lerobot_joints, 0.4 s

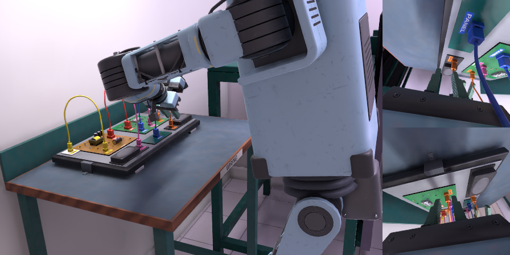R joints 84 44 -96 54 134 -67 -96, 555 -303 902, 1 64 -77, -100 1 0, 27. L joints 82 0 -97 70 95 -36 -30, 451 -194 913, 1 -70 -72, 100 0 1, 27. Torso joints 506. Base. Camera -192 930 1307, 43 -84 -32, -90 -44 -4
{"right_j1.pos": 84.2, "right_j2.pos": 43.5, "right_j3.pos": -96.3, "right_j4.pos": 53.5, "right_j5.pos": 134.0, "right_j6.pos": -66.9, "right_j7.pos": -96.0, "right_grip.pos": 24, "left_j1.pos": 81.6, "left_j2.pos": 0.5, "left_j3.pos": -96.7, "left_j4.pos": 69.6, "left_j5.pos": 94.6, "left_j6.pos": -36.2, "left_j7.pos": -30.1, "left_grip.pos": 24, "t1.pos": 505.7, "forward.pos": 0.0, "left.pos": 0.0, "turn_left.pos": 0.0}

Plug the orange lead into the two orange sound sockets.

{"right_j1.pos": 93.3, "right_j2.pos": 48.7, "right_j3.pos": -98.5, "right_j4.pos": 58.4, "right_j5.pos": 126.4, "right_j6.pos": -72.7, "right_j7.pos": -88.9, "right_grip.pos": 55, "left_j1.pos": 90.5, "left_j2.pos": 4.1, "left_j3.pos": -102.9, "left_j4.pos": 93.6, "left_j5.pos": 77.0, "left_j6.pos": -34.0, "left_j7.pos": 2.7, "left_grip.pos": 55, "t1.pos": 506.3, "forward.pos": 0.1, "left.pos": -0.1, "turn_left.pos": 0.0}
